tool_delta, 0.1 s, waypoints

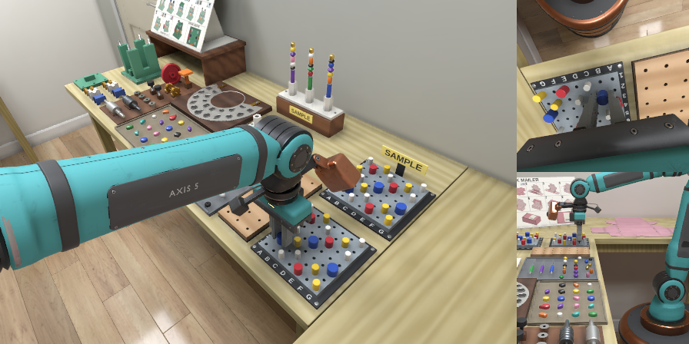R 17 537 431, 0 100 0, -66 0 75, 19. Camera 565, -4 65 76, 100 6 0

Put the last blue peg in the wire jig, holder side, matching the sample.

R500500511500500500481
